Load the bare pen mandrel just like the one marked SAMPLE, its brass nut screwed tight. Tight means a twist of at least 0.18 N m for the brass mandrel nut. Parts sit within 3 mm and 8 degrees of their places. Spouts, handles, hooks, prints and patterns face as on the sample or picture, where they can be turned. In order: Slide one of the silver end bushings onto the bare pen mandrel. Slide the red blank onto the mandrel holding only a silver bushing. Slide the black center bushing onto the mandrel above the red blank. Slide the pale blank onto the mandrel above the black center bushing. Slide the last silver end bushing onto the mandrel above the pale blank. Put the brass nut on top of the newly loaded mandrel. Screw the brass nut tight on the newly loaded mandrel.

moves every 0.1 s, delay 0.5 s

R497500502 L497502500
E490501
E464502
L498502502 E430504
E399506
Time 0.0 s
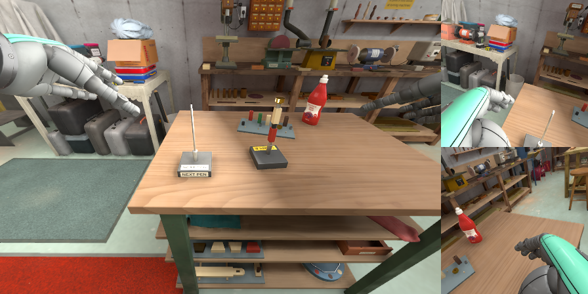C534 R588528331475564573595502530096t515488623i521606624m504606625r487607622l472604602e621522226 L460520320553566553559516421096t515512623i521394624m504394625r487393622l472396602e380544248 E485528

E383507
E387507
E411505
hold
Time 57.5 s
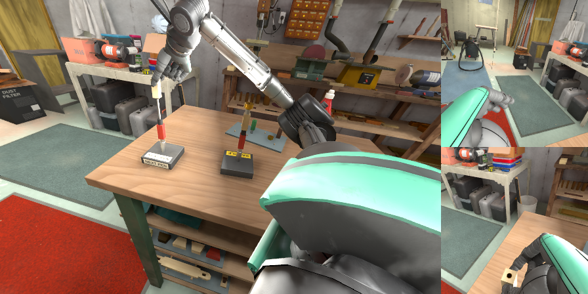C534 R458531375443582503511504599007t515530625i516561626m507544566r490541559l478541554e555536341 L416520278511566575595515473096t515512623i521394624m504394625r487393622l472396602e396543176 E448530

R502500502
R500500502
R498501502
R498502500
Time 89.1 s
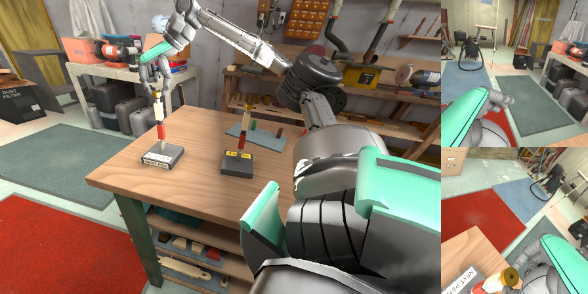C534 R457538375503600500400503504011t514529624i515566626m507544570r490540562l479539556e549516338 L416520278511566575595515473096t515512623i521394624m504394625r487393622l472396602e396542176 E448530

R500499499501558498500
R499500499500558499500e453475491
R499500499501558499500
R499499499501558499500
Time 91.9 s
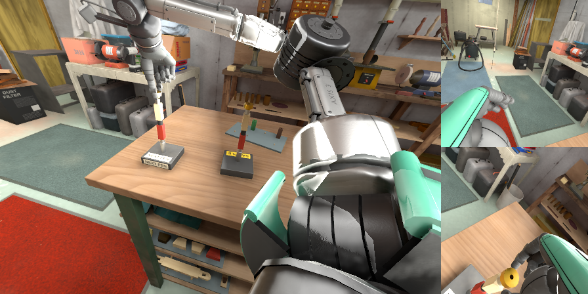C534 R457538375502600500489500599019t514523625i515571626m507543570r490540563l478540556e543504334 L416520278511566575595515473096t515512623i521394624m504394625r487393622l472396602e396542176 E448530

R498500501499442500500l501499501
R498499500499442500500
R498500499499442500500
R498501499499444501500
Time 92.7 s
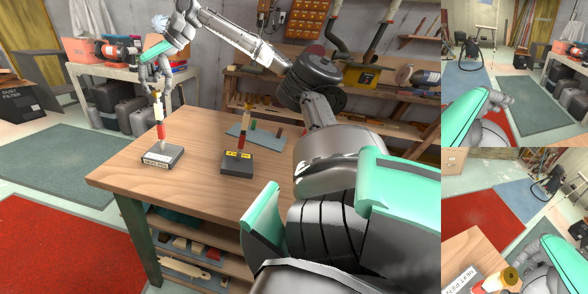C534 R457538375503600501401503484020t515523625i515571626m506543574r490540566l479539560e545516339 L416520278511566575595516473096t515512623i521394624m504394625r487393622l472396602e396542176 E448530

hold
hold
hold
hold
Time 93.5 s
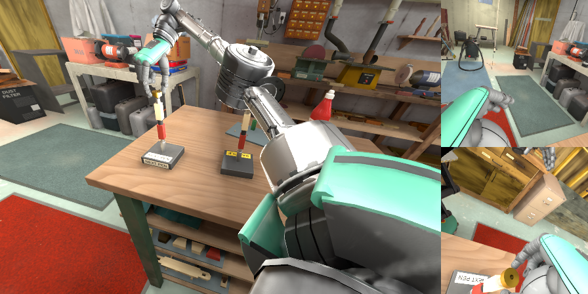C534 R457537375502600501445502416020t515523625i515571626m506543574r490540566l479539559e513515335 L416520278511566575595515473096t515512623i521394624m504394625r487393622l472396602e396542176 E448530

R501499501500511500500t500504499i501494498r500500499e523497505
R501500500500517500500t501505498i501492497m500500497r500500497l500500498
R502500500500529500500t501505498
R503500501501542500500m500500497r500500497l500500497
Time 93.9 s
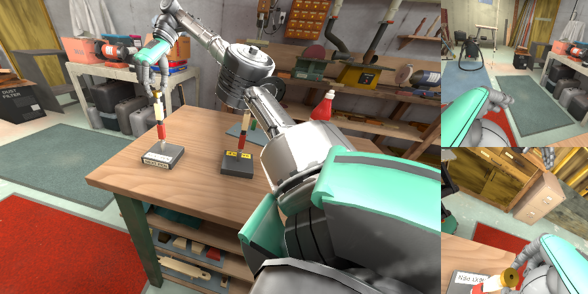C534 R456538375502600501443502418014t515526625i515567626m506543574r490540566l479539559e514515335 L416520278511566575595515473096t515512623i521394624m504394625r487393622l472396602e396542176 E448530

R503499501501551500500t501506499i500494499m500500497r500500497e562502502
R502499500500555501500t501505499i501493499m500500497r500500497l501501498
R502499500500556501500m500500497l501501498
R502499500501557501500
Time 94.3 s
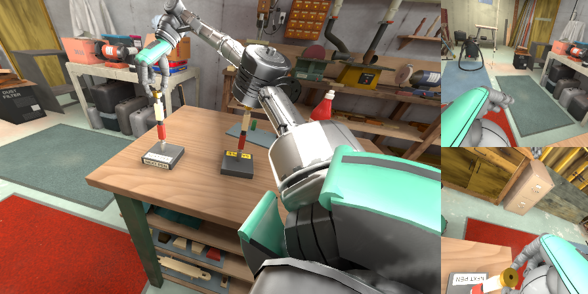C534 R456538375503600501432502426012t515527625i515565626m506544574r490540565l479539559e522515338 L416521278511566575595515473096t515512623i521394624m504394625r487393622l472396602e396542176 E448530

R501500499501557500500m500500498r500501498l500501498e522494493
R501500499501557500500
R501500499501557500500
R501500499501558500500e483478495
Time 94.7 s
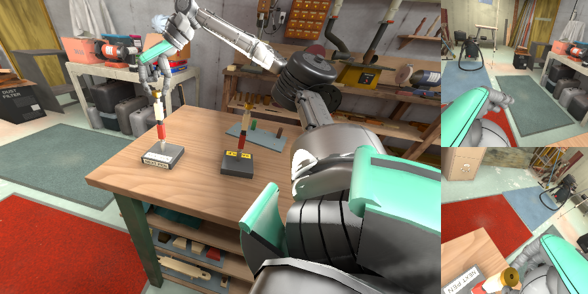C534 R457538375503600500400503492012t515528624i515566626m507544569r490540561l479540556e545515339 L416520278511566575595515473096t515512623i521394624m504394625r487393622l472396602e396542176 E448530

R500500499501558499500
R500500499501558499500
R500500499501557499500e455477492
R500500500500557499500
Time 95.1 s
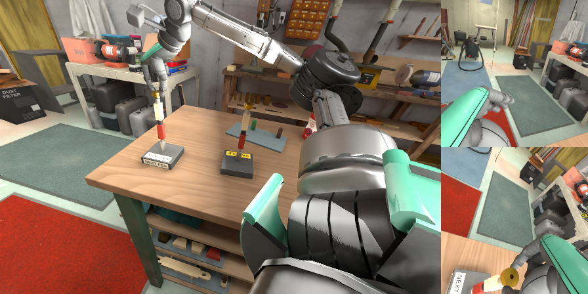C534 R457538375503600500424502565012t515528624i515566626m507544567r490541559l479541554e553514337 L416520278511566575595515473096t515512623i521394624m504394625r487393622l472396602e396542176 E448530

R500500500500558499500
R500500499500558499500e443493488
R499501499500554498500e444493482
R499501499500547498500e447489475
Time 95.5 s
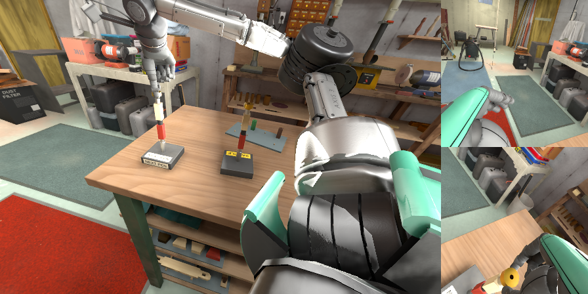C534 R458538375501600500494500600012t515527624i515566626m507544567r490541559l479541553e544505335 L416520278511566575595515473096t515512623i521394624m504394625r487393622l472396602e396542176 E448530

R499500499501532499500t503506499i500495498r499501500e462491478
R499498499501515500500
hold
Rt502504500i501494499
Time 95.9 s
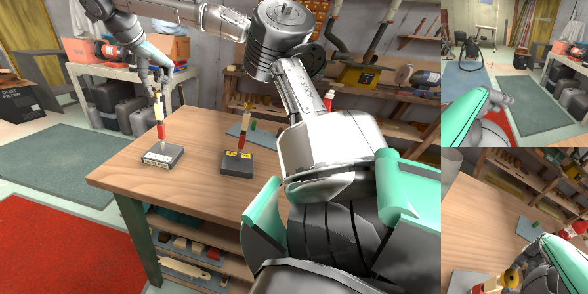C534 R458537375501600500567499574012t514526624i515565626m507544567r490541559l479541553e524500331 L416520278511566575595515473096t515512623i521394624m504394625r487393622l472396602e396542176 E448530

Rt501503499
R500499500t501502500i501497500
R500499500500499500500t500501500i500499500
R500499500500496500500t500499500i500501500
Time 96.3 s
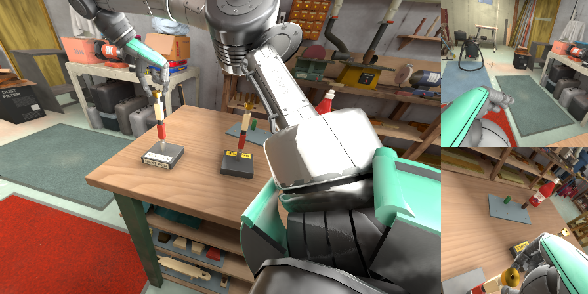C534 R457537374502600501590498544012t515527624i515566625m507544567r490542559l479541553e509497324 L416520278511566575595515473096t515512623i521394624m504394625r487393622l472396602e396542176 E448530

R500499500500491500500
R501500500500482500500t500498499i500502499
R501500500500466500500t500497500i500502500
R501500500500451500500t500498500i500502500
R501499500499443501500i500502500m500500502r500500502l500500502e559509520
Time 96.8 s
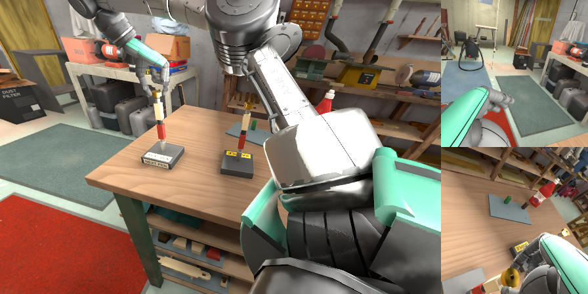C534 R457537374502600500589498545013t516527625i515567626m507544567r490542559l479541553e509497324 L416520278511566575595515473096t515512623i521394624m504394625r487393622l472396602e396542176 E448530

R502499500499442501500t500499500m500500505r500499504e559525525
R502499501500443501500m500500506r500499505
R501500502500443501500m500500502r500498503l500500502e548534517
R500500501500443500500m500500502r500500502
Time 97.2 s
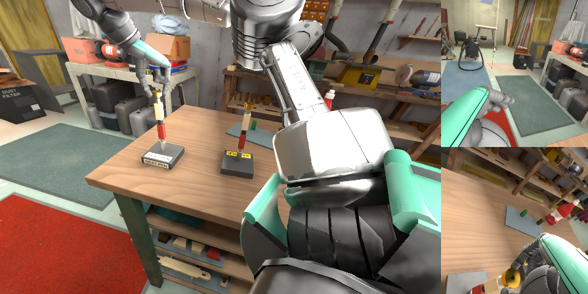C534 R458537375502600501569498573017t515524624i515569626m507544567r490542559l479541553e517494325 L416520278511566575595515473096t515512623i521394624m504394625r487393622l472396602e396542176 E448530

R500500501500443500500m500500502r500500502
R500500500499442500500l500500501
R500500501499442501500
R499500501499442501500e501510503
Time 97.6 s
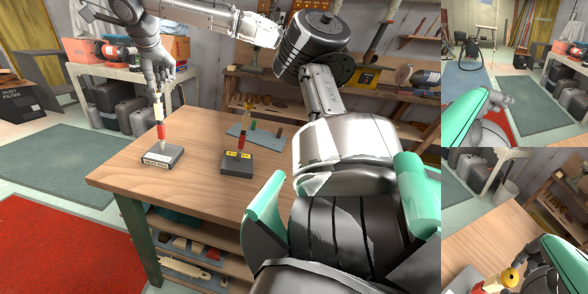C534 R458538375502600500495500600018t515523624i515571625m507543572r490541563l478541555e539501333 L416520278511566575595515473096t515512623i521394624m504394625r487393622l472396602e396542176 E448530

R499501501499442501500l500499501
R499500501499442500500
R499500500499442500500
R498500500499442500500l501499501
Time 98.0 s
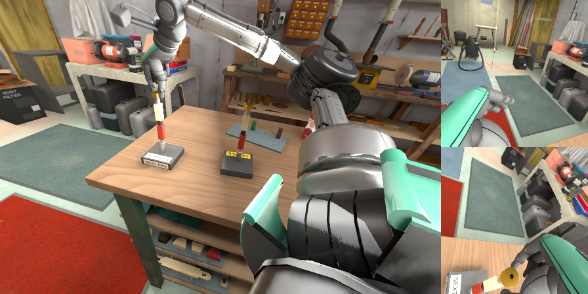C534 R457538375503600501424502565019t515523624i515571625m507543573r490540565l478541557e552513337 L416521278511566575595515473096t515512623i521394624m504394625r487393622l472396602e396542176 E448530

R498500499499445500500e437496499
R498500499499454500500
R499500499500462500500
R500501499500473500500l500500501
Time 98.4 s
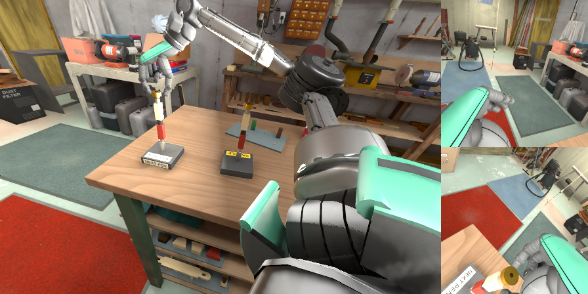C534 R457538375503600501401503489019t515523624i515571625m507543574r490540566l478540558e549516339 L416520278511566575595516473096t515512623i521394624m504394625r487393622l472396602e396542176 E448530

R500500498500486499500
hold
hold
hold
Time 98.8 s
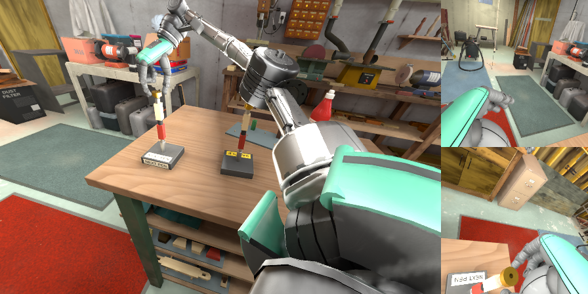C534 R457538375502600501431502427019t515523624i515571625m507543574r490540566l479539559e526515339 L416520278511566575595515473096t515512623i521394624m504394625r487393622l472396602e396542176 E448530

R500500500500501500500t500502500i500497500
R500500500500503500500t500504500i500495500
R500500501500505500500
R501499501500507500500t500504500i500495500
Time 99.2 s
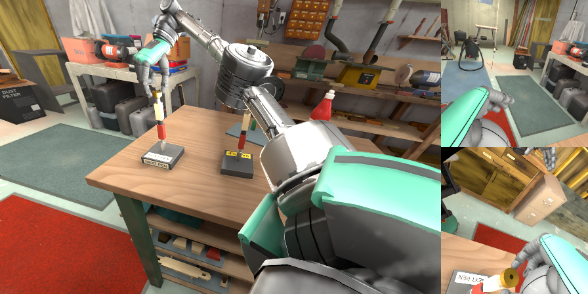C534 R457538375502600501446502416019t515523624i515571625m507543574r490540566l478539560e513515335 L416520278511566575595515473096t515512623i521394624m504394625r487393622l472396602e396542176 E448530

R501499500500511500500t500503500i500499500
R501500500500517500500t500503500e534498507
R502500501500531500500t500502500i500495499l501500499
R502499500500545500500t501504499i501492498m500500497r500500497l501500498
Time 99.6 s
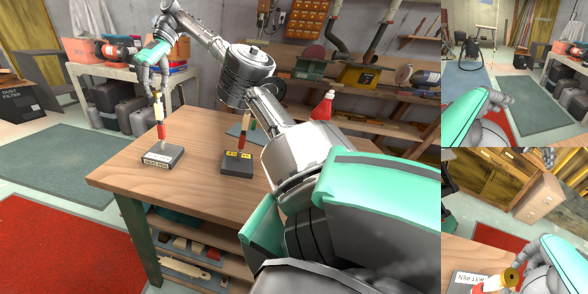C534 R457538375502600501444502417015t515526624i515568625m507543574r490540566l478539560e514515336 L416520278511566575595515473096t515512623i521394624m504394625r487393622l472396602e396542176 E448530

R502499499501554501500l501500497
R502499499501557501500t501505499i501491498m500500497r500500497e556502497
R502499500500557501500m500500497r500500497l500500498
R501499500500557501500m500500497r500500497l500500498
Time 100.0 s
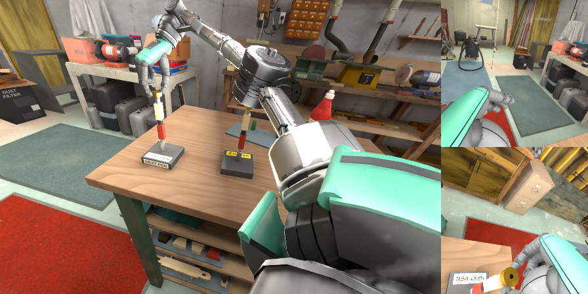C534 R457538375503600501429503430013t515528624i515568626m507543574r490540566l478539560e523515338 L416520278511566575595515473096t515512623i521394624m504394625r487393622l472396602e396542176 E448530

R501499499501557500500i501492498m500500497l500500498
R501499499501557500500r500501498l500501498e504488495
R501499499501557500500
R501499499501557500500e481477495
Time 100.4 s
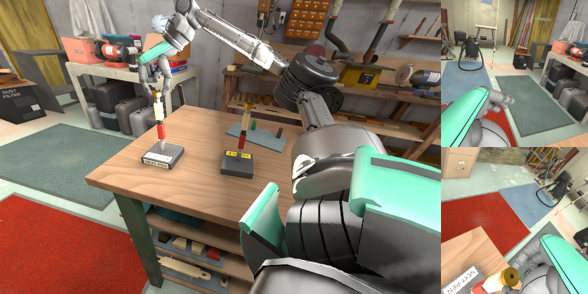C534 R457539375503600501400503496012t515528624i515566626m507543571r490540563l479539557e546516339 L416520278511566575595515473096t515512623i521394624m504394625r487393622l472396602e396542176 E448530

R501499499501558500500
R500499499501558499500
R500500500501557499500e453475491
R500499500500557499500
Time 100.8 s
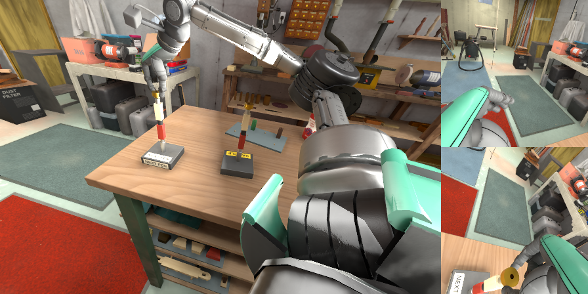C534 R457539375502600500427502569012t515528624i515566625m507544567r490540560l478540554e553514337 L416520278511566575595515473096t515512623i521394624m504394625r487393622l472396602e396542176 E448530

R500499500500557499500
R499500499500557499500t502507498i500495499m500501499r500501499e442495488
R499501499500553498500e445493481
R499501499500546498500e448489474
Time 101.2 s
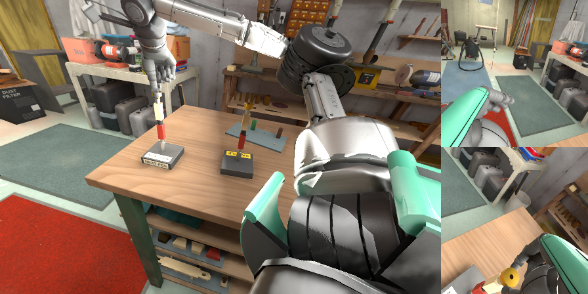C534 R458538375501600500499500600012t515527624i515566625m507543567r490541560l478541554e543505335 L416520278511566575595515473096t515512623i521394624m504394625r487393622l472396602e396542176 E448530

R499499499500529499500e465491479
R499498500500512500500
hold
hold
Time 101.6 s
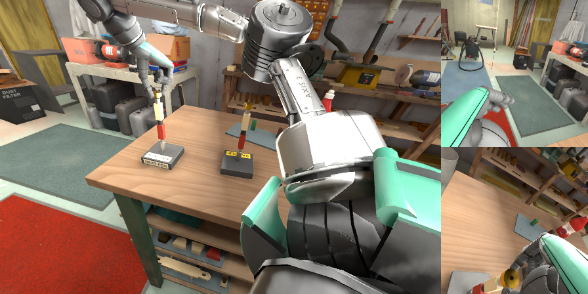C534 R458538375501600501570499572013t514527624i515565625m507544567r490541559l478541554e523500331 L416520278511566575595515473096t515512623i521394624m504394625r487393622l472396602e396542176 E448530

hold
R500499500500499500500t501503499i500497499
R501499500500497500500t500501500i500499500
R501499500500493500500t500499500i500501500
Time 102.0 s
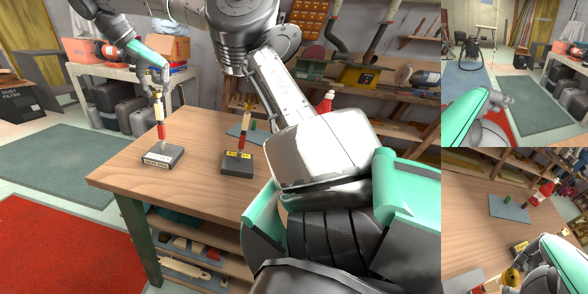C534 R457537375502600501590498544012t515528624i515566626m507544566r490542559l478541554e509497324 L416520278511566575595515473096t515512623i521394624m504394625r487393622l472396602e396542176 E448530

R501499500500486500500t500498500i500502500
R501500500500469500500t500498500i500503500
R501500500500453500500t500497500i500503500
R501499500499444501500t500498500e558506519
R501499500499442501500t500499500i500502500m500500502r500500501l500500501e559522524
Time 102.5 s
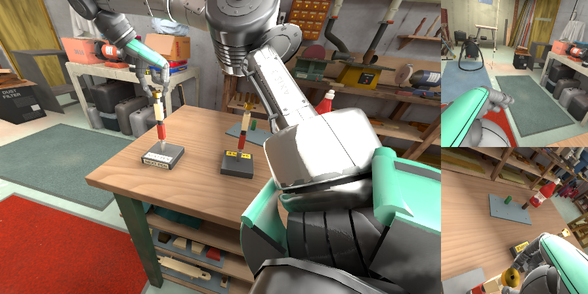C534 R457537374502600500589498546013t515527624i515566626m507544566r490542559l478541554e509497324 L416520278511566575595515473096t515512623i521394624m504394625r487393622l472396602e396542176 E448530

R501499501500442501500m500499505r500499504l500500502
R501500501500442501500m499500505r500499505e550534517
R500499501500443501500m499500505r500499505
R500500501500443500500m500500502r500499503l500500502
